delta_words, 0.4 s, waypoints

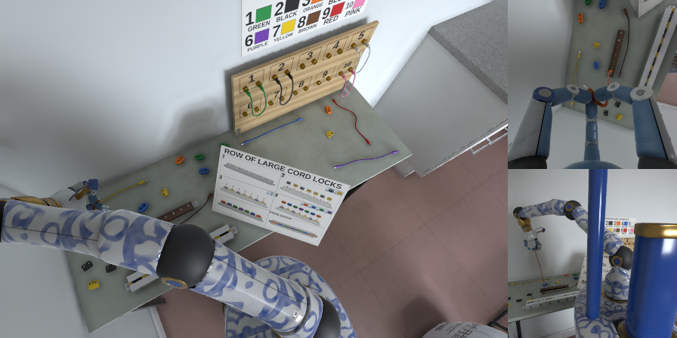R -386 697 203, 10 92 38, 17 37 -92, 7, tips 0 -10 130, 12 5 132, -11 5 132. Base. Camera 1016, 4 91 41, 100 -4 0

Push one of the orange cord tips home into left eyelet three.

R up 112 tipaway 4 ccw 10 tipleft 6 close 7t500500501i490499494m510499494 B500500500
